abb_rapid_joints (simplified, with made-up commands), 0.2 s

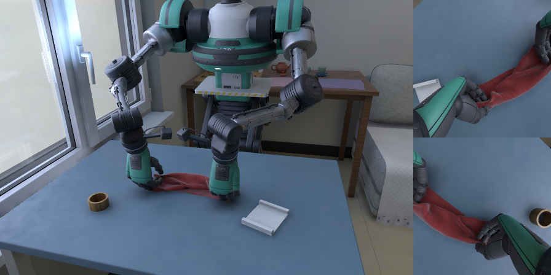R joints 65 24 -70 63 72 -93 38, 474 -116 29, -78 6 -62, 62 0 -78, 7, tips 15 36 124, 21 58 125, 4 58 124, -13 58 122, -28 59 109. L joints 53 12 -47 61 51 -103 37, 469 73 29, -79 -10 -61, -61 -1 79, 11, tips 15 -34 124, 21 -60 125, 4 -60 125, -12 -58 121, -28 -60 109. Torso joints 263. Base. Camera 1180 264 478, -88 -29 -39, -30 95 -3
T_ROB_R: MoveAbsJ [64.7,23.6,-69.7,63.2,72.4,-93.1,38.4], v10, fine, tool0;
T_ROB_R: g_MoveTo 7.4;
T_ROB_R: Set_thumb [14.9,35.6,124.5];
T_ROB_R: Set_index [20.8,58.3,124.8];
T_ROB_R: Set_middle [4.0,57.6,124.3];
T_ROB_R: Set_ring [-12.9,57.9,121.7];
T_ROB_R: Set_little [-27.6,58.9,109.4];
T_ROB_L: MoveAbsJ [53.4,12.3,-46.7,61.5,51.4,-102.5,37.4], v10, fine, tool0;
T_ROB_L: g_MoveTo 10.7;
T_ROB_L: Set_thumb [14.8,-34.0,124.4];
T_ROB_L: Set_index [20.8,-59.7,125.0];
T_ROB_L: Set_middle [3.6,-59.8,125.2];
T_ROB_L: Set_ring [-12.3,-58.0,121.2];
T_ROB_L: Set_little [-28.1,-60.0,109.3];
Set_torso [262.8];
Set_base [0.0,0.0,0.0];

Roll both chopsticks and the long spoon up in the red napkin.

T_ROB_R: MoveAbsJ [64.7,23.6,-69.6,63.3,72.4,-93.2,38.5], v10, fine, tool0;
T_ROB_R: g_MoveTo 23.9;
T_ROB_R: Set_thumb [14.9,27.6,124.5];
T_ROB_R: Set_index [20.8,67.3,125.8];
T_ROB_R: Set_middle [4.0,71.6,125.2];
T_ROB_R: Set_ring [-12.8,65.9,121.7];
T_ROB_R: Set_little [-27.6,66.9,109.4];
T_ROB_L: MoveAbsJ [53.5,12.3,-46.6,61.6,51.4,-102.7,37.5], v10, fine, tool0;
T_ROB_L: g_MoveTo 20.8;
T_ROB_L: Set_thumb [14.8,-28.0,124.4];
T_ROB_L: Set_index [20.9,-65.7,125.0];
T_ROB_L: Set_middle [3.6,-65.8,125.2];
T_ROB_L: Set_ring [-12.3,-66.0,121.2];
T_ROB_L: Set_little [-28.1,-68.0,109.3];
Set_base [0.1,-0.1,0.0];
